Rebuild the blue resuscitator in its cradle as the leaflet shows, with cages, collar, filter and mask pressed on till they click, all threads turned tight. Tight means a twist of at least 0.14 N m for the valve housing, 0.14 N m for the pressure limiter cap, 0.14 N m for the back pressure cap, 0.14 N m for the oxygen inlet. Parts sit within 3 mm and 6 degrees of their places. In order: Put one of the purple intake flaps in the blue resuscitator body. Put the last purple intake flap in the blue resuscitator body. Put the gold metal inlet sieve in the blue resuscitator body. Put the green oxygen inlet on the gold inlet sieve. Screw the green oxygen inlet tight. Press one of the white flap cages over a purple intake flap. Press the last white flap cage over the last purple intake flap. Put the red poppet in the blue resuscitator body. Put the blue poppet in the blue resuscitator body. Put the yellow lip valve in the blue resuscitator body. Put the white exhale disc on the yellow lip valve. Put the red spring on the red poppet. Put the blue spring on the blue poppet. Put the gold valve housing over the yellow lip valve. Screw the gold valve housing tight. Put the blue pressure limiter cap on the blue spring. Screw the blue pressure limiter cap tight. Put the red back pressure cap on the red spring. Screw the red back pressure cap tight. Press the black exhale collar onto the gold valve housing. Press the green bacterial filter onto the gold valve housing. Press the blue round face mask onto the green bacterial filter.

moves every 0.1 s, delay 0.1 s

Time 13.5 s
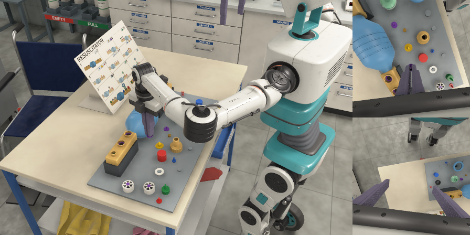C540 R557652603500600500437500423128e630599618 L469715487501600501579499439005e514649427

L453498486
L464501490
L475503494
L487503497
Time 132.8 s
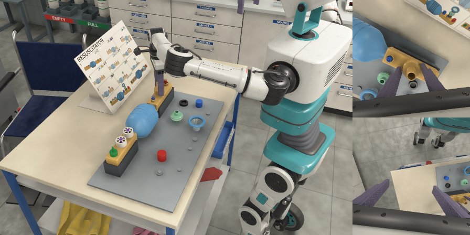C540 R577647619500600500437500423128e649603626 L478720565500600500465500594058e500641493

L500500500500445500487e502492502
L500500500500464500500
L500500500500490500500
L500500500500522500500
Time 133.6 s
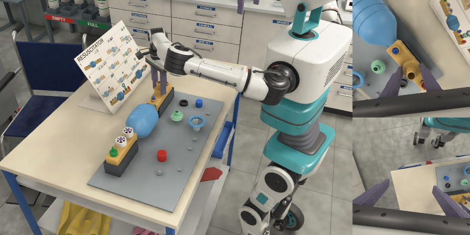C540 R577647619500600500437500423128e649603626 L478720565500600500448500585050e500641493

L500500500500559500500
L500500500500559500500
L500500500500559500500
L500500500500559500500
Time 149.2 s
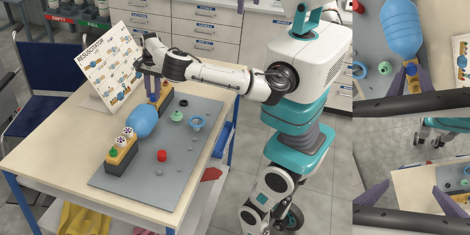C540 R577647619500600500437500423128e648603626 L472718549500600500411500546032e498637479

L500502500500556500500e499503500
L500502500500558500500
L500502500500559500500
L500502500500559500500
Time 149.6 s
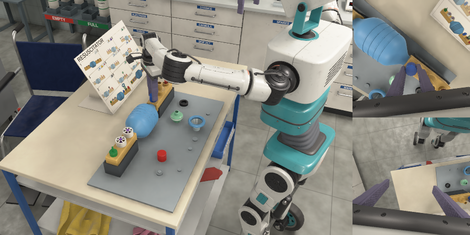C540 R577647619500600500437500423128e649603626 L472718549500600500467500594032e498639479

L500502500500558500500
L500502500500558500500
L500502500500559500500e500502498
L500502500500559500500
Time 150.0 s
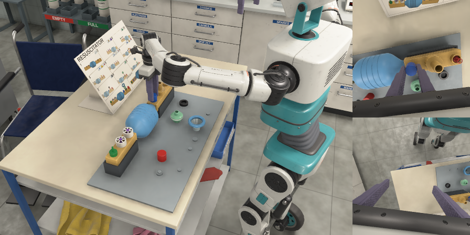C540 R577647619500600500437500423128e649603626 L472718549500600500551500586032e498641479

L500502500500559500500
L500502500500559500500
L500502500500559500500
L500502500500558500500e499502501
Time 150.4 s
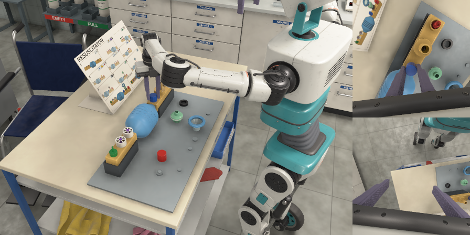C540 R577647619500600500437500423128e649603626 L472718549500600500599500515032e497643478

L500502500500558500500
L500502500500559500500
L500502500500559500500
L500502500500558500500
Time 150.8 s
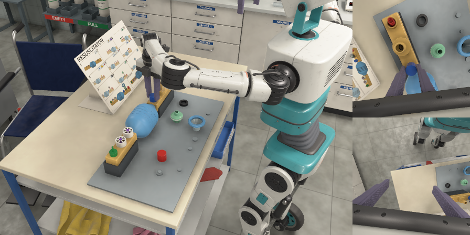C540 R577647619500600500437500423128e649602626 L472718549500600500575500433032e497644478

L500502500500558500500
L500502500500559500500e500500500
L500502500500559500500
L500502500499554500510
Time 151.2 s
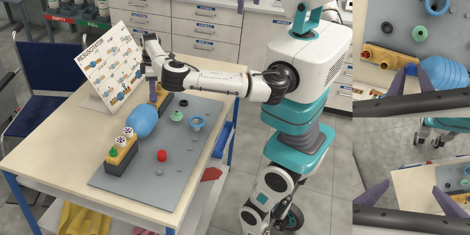C540 R577647619500600500436500423128e649603626 L472718549500600500496500400032e497645478

L500502500500535500508
L500502500500510500500
L500501500500479500500
L500499500500454500500
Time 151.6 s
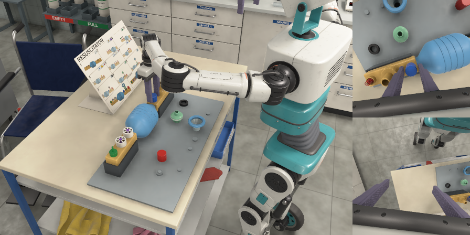C540 R577647619500600500437500423128e649603626 L472719549500600500448500415042e497646478

L500499500500443500500
L500500500500442500500e500495503
L500500500500442500500
L500500500500441500500
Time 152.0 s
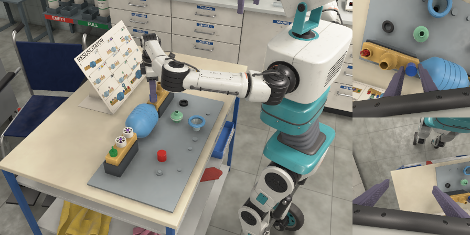C540 R577647619500600500437500423128e649603626 L472719549500600500522500403040e497645478

L500500500500441500500
L500500500500441500500
L500500500500441500500e501494501
L500500500500441500500
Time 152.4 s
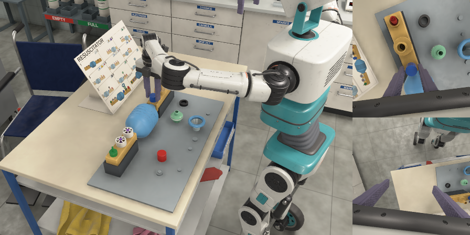C540 R577647619500600500437500423128e649603626 L472719549500600500590500456040e497644478

L500499501500441500500
L500500500500442500500
L500500500500442500500
L500500500500441500500
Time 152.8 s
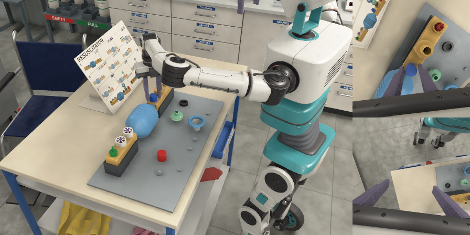C540 R577647619500600500437500423128e649603626 L472719549500600500591500542040e497642479

L500500500500441501500e501493501
L500500500500441501500
L500500500500442500500
L500500500500442500500
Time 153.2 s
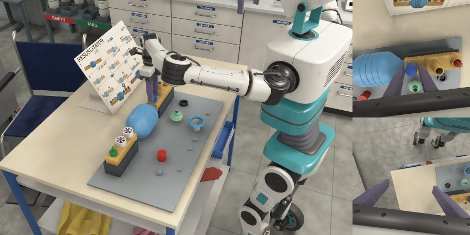C540 R577647619500600500437500423128e649602626 L472719549500600500524500597040e498640479

L500500500500441500500
L501500500500441500500e501495502
L500500500500441500500
L500500500500445500485
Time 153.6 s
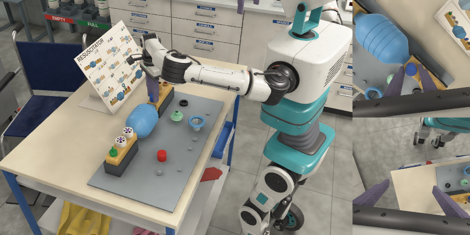C540 R577647619500600500436500423128e649603626 L472719549500600500440500580040e498639479

L500500500500465500500
L500500500500486500500
L500500500
hold
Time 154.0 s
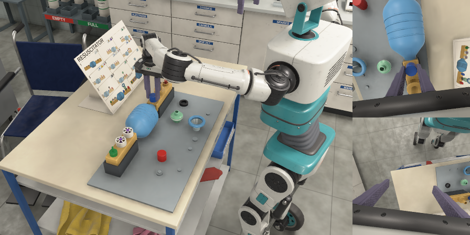C540 R577647619500600500437500423128e649603626 L472719549500600500407500537032e498638480

L500500500500500500492
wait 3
L500500500500525500500
L500500500500550500500e500500499
L500500500500558500500
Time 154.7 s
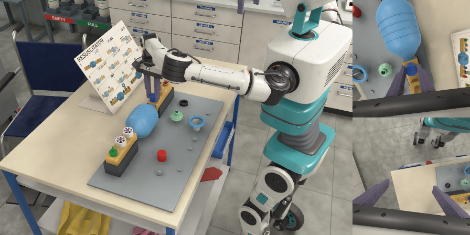C540 R577647619500600500437500423128e649603626 L472719549500600500419500559032e498638480

L500500500500559500500
L500500500500559500500
L500500500500559500500
L500500500500559500500
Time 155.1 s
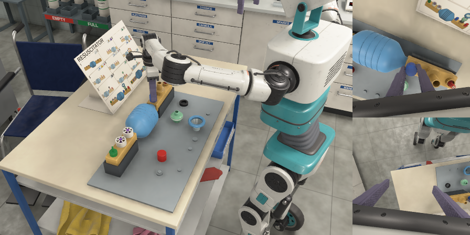C540 R577647619500600500437500423128e649603626 L472719549500600500495500600032e498640479

L500500500500559500500
L500500500500559500500
L500500500500559500500e500501500
L500500500500559500500
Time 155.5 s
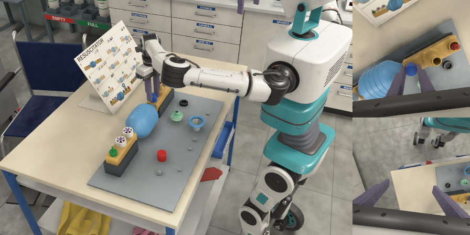C540 R577647619500600500437500423128e649603626 L472719549500600500575500566032e497642478

L500500500500559500500
L500500500500559500500
L500500500500559500500
L500500500500559500500e500500500
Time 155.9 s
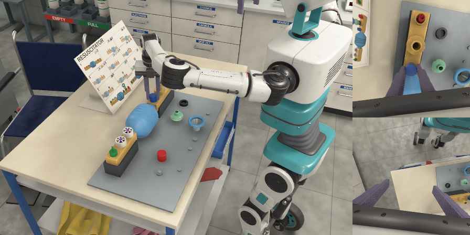C540 R577647619500600500437500423128e648603626 L472719549500600500599500484032e497643478

L500500500500559500500
L500500500500559500500
L500500500500559500500
L500500500500559500500
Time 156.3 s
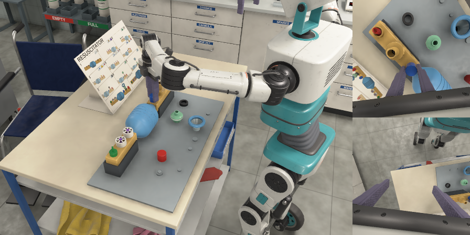C540 R577647619500600500437500423128e649603626 L472719549500600500549500413032e497644478

L500500500500559500500
L500500500500559500500e500500500
L500500500500556500510
L500500500500536500509
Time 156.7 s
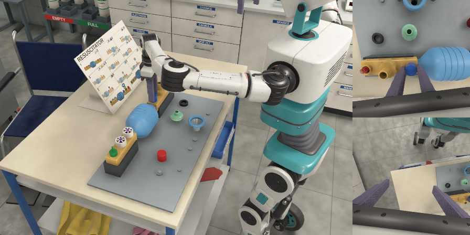C540 R577647619500600500437500423128e649603626 L472719549500600500464500407032e497646478

L500500500500510500500
L500500500500478500500
L500500500500453500500
L500500500500443500500
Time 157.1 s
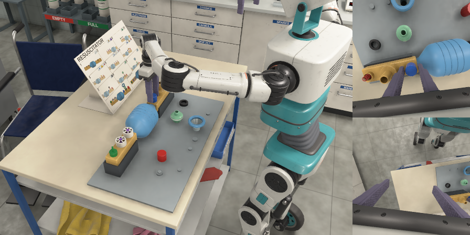C540 R577647619500600500437500423128e649603626 L472719549500600500467500406041e497646478

L500500500500442500500e501495499
L500500500500441500500
L501500500500441500500
L500500500500441500500
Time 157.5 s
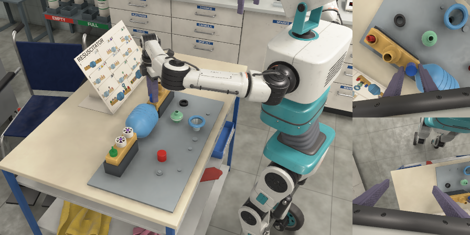C540 R577647619500600500437500423128e649603626 L472719549500600500552500415041e497645478

L500500500500441500500
L500500500500441500500e501494500
L500500500500441500500
L500500501500441500500
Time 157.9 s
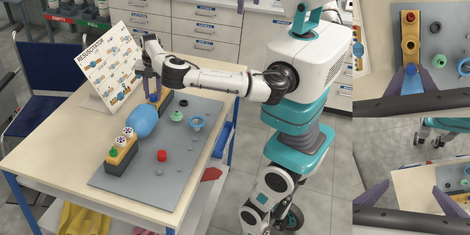C540 R577647619500600500437500423128e649603626 L472719549500600500599500487041e497643478

L500500500500441500500
L500500500500441500500
L500500500500441500500
L500500500500441500500e501494501
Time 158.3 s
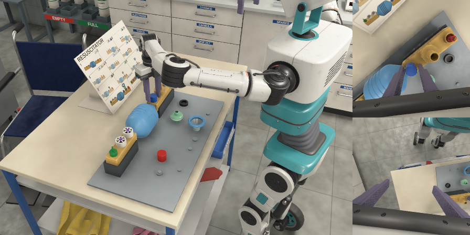C540 R577647619500600500437500423128e649603626 L472719549501600500572499569041e497642479

L500500500500441500500
L500500500500441500500
L500500500499441500500
L500500500499441500500
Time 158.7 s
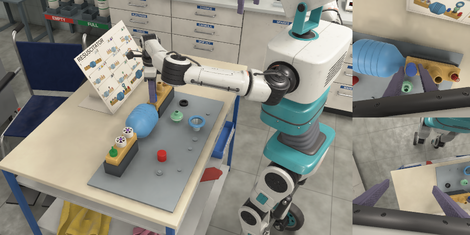C540 R577647619500600500437500423128e649603626 L472719549500600500491500600041e498640479

L500500500500441500500e501494502
L500500500500441500500
L500499500500445500484
L500500500500465500500
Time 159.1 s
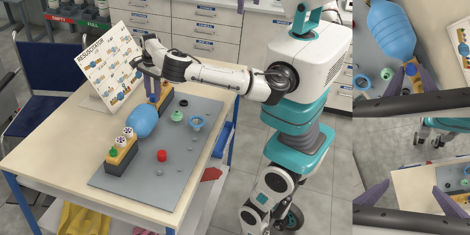C540 R577647619500600500437500423128e649603626 L472719549500600500417500556041e498638480

L500500500500490500500
L500500500500522500500
L500500500500547500500
L500501500500557500500
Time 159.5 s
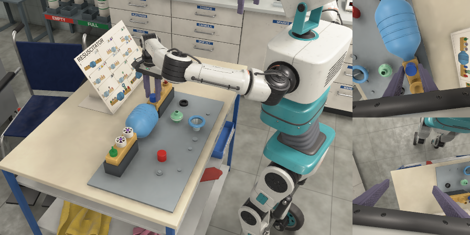C540 R577647619500600500437500423128e649603626 L472719549500600500420500560035e498638480

L500501500500558500500e500501499
L500501500500559500500
L500501500500559500491
L500501500500559500500
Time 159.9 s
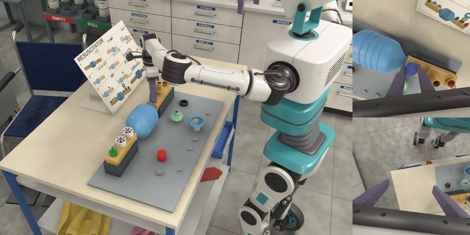C540 R577647619500600500437500423128e649603626 L472719549500600500495500600032e498640479

L500501500500559500500
L500501500500559500500
L500501500500559500500
L500501500500559500500e500501499
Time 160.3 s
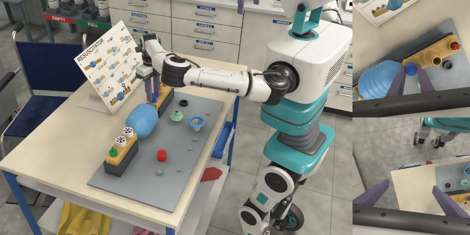C540 R577647619500600500437500423128e649603626 L472719549500600500575500567032e497642479

L500501500500559500500
L500501500500559500500
L500501500500559500500
L500501500500559500500
